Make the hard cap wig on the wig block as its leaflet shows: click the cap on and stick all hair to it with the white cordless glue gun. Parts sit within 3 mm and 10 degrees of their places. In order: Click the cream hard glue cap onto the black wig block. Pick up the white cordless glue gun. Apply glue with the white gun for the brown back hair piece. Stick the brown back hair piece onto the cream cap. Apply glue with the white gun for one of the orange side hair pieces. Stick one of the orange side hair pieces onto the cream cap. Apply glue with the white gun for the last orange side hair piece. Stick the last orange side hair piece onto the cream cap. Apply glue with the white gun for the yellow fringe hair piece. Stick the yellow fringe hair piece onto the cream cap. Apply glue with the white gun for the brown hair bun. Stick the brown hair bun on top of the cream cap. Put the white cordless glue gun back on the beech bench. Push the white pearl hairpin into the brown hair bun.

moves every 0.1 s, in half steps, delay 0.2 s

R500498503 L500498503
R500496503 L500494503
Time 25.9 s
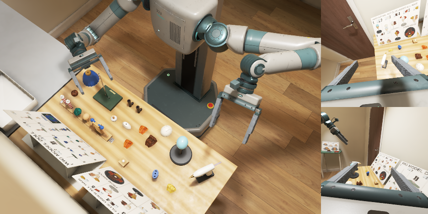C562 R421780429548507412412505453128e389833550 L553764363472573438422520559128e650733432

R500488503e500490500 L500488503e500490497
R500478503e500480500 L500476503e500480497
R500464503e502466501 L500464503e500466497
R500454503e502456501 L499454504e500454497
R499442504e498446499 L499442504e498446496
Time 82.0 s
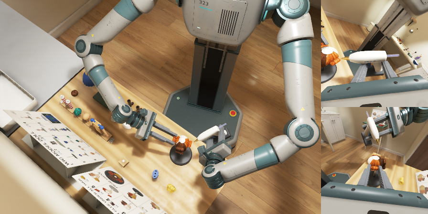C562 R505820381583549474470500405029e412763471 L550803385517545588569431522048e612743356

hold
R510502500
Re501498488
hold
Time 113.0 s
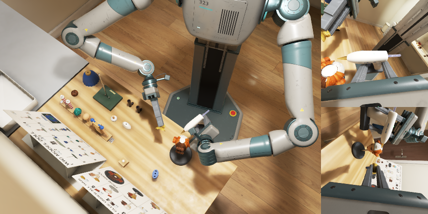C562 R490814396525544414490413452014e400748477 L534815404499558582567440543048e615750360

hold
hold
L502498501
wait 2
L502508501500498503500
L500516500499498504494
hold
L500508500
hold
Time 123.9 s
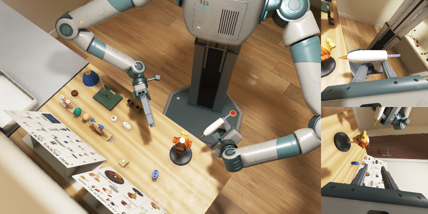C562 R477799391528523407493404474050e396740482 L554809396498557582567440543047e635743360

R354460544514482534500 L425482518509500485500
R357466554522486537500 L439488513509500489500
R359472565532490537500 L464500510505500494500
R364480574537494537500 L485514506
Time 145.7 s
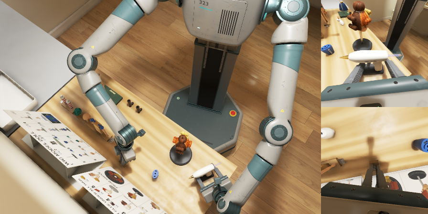C562 R443849366481598490546500411012e415741435 L538843353477564573589483543073e596757364

R503466502 L533430442
R520436503497500498500 L544424443
R544404506492502497500 L549420447
R574392512491504495500 L557420453
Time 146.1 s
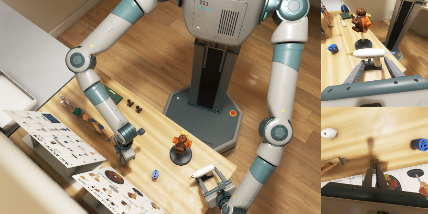C562 R443845367481598490546500411012e413739436 L541836345477564573589483543073e594752362

R601396517488504496500 L556422460
R618408521486504495500 L542444475
R627414522486504495500
R628416524488506493500 L507488501
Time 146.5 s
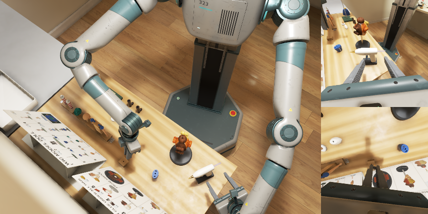C562 R453829368483598485545494411012e410733437 L550823336477564573589483543073e600745357

R628416524488506493500
R628418524486506492500 L502496504
R630418522485504493500
R628420524486504495500e557498433
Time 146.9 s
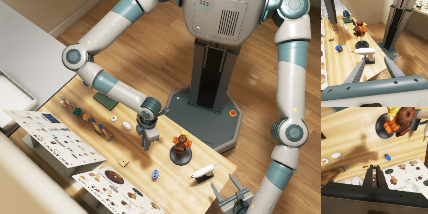C562 R474815372486597478542485410012e413732432 L552819334477564573589483543073e602743356

R625424521488504493500e565496429
R614444520489504494500
R596470519489504494500
R565502515
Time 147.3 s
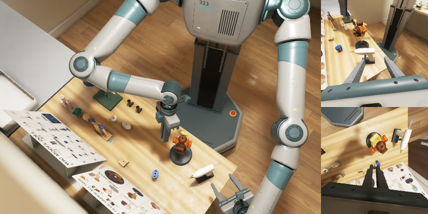C562 R493803375489595471539477411012e422732421 L552819334477564573589483543073e602743356

R534522509
R512522504
hold
hold
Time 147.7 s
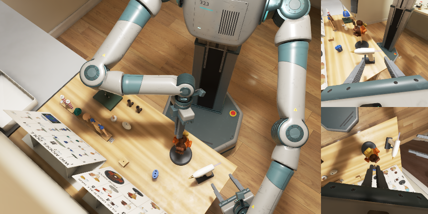C562 R508799378491594466536472411012e431736415 L552819334477564573589483543073e602743356

hold
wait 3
R498500503 L499496507
hold
R498500503 L499496507
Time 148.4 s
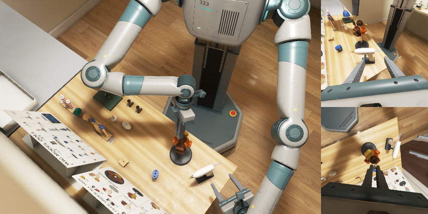C562 R509801378491594466536471411012e432737415 L552819334477564573589483543073e602743356

hold
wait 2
R506500505
R515502507
R519504508
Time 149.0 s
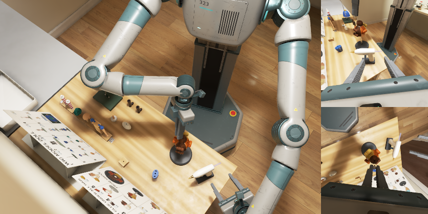C562 R508802378491594466536471411012e431737416 L552819334477564573589483543073e602743356

R519504508
R515506507
R509506505
R503506502
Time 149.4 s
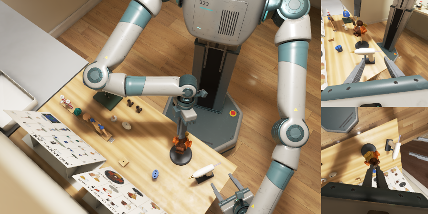C562 R510802378491594466536471411012e433738414 L552819334477564573589483543073e602743356

R499504504
hold
R498502506
R499500504510500503500
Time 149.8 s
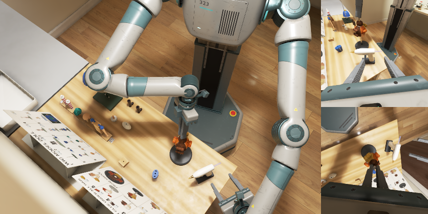C562 R512803379491594466536471411012e434739414 L552819334477564573589483543073e602743356

R500498500519500508500
R500498500529500512500
R501498498530500513500
R501500498531500512500
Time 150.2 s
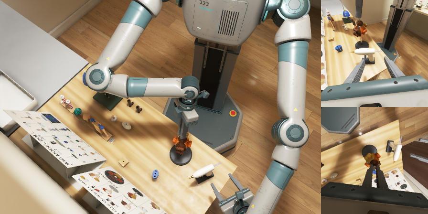C562 R512804379490595470537476410012e436738413 L552819334477564573589483543073e602743356

R501500498530500510500
R501498498519500508500
R502498501
hold
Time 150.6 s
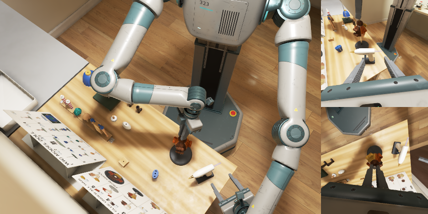C562 R512804378483598486538493408012e442735407 L552819334477564573589483543073e602743356

hold
R500498503500500500509
hold
R500504503
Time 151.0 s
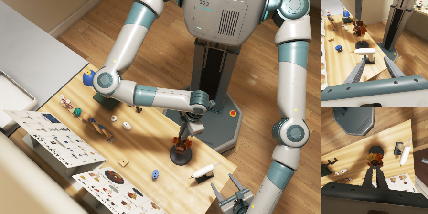C562 R512804378481598492538500407012e444735406 L552819334477564573589483543073e602743356

R500510503
R500514503
R499514502
R499510502
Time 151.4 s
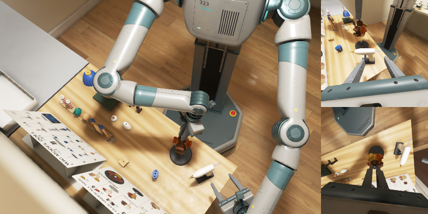C562 R512805378481598492538500407013e444735406 L552819334477564573589483543073e602743356

hold
hold
R499502502500500500490
hold
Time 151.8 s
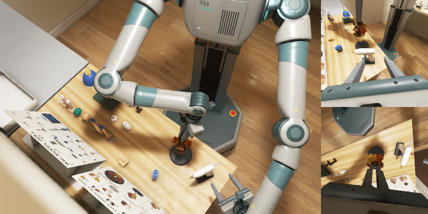C562 R512807378481598492538500407013e444736406 L552819334477564573589483543073e602743356

R500504503
R500506503
hold
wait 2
R500502503
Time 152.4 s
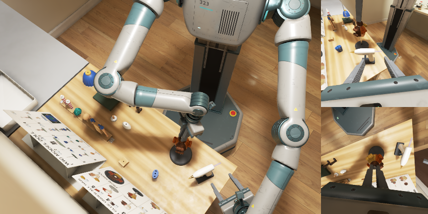C562 R512807378480598492538500407012e444736406 L552819335477564573589483543073e602743356

R500500503
R500498503
R500498503500500500518
hold
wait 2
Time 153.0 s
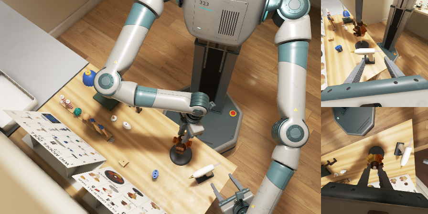C562 R512807378481598492538500407030e444736406 L552819334477564573589483543073e602743356

R500494503
R504470505e499476492
R504444508e495440481
R489422514e479424484
R467420523e458408495
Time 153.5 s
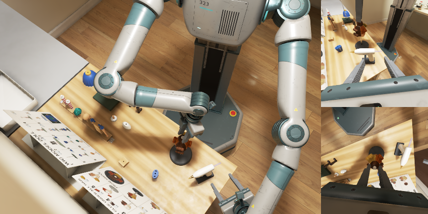C562 R513805378480598492538500407030e444735406 L552819334477564573589483543073e602743356

R436436534e432416518
R411456540e415432541
R397474544
R396480543
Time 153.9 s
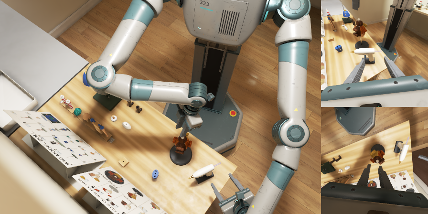C562 R509793381481598491538500408030e439721404 L552819334477564573589483543073e602743356

R404482539
R419484533
R447490522
R473494512
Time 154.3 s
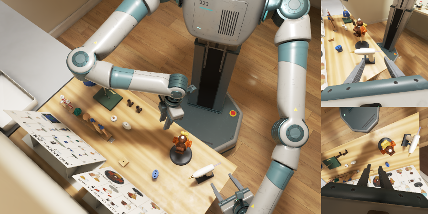C562 R491789387481598492538500407030e423715415 L552819334477564573589483543073e602743356

hold
hold
R500498503500500500500
hold
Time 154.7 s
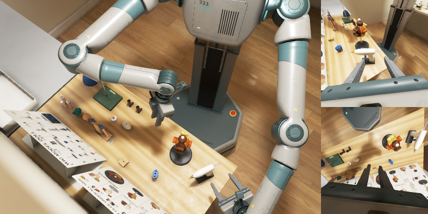C562 R484788390481598492538500407030e417713420 L552819335477564573589483543073e602743356

hold
hold
hold
hold
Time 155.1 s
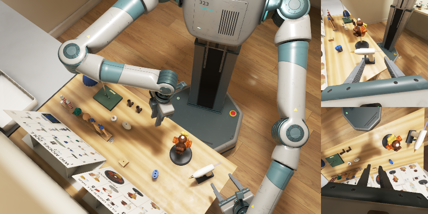C562 R484788390481598492538500407030e417713421 L552819334477564573589483543073e602743356

hold
hold
hold
hold
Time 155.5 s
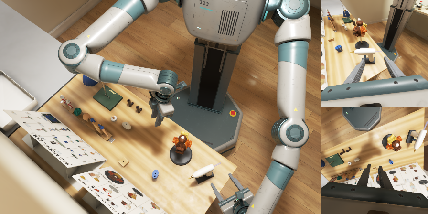C562 R484788390481598492538500407030e417713421 L552819334477564573589483543073e602743356

hold
hold
hold
hold
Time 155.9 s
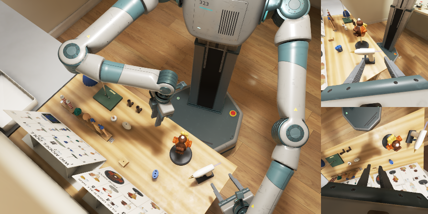C562 R484788390481598492538500407030e417713421 L552819334477564573589483543073e602743356

done
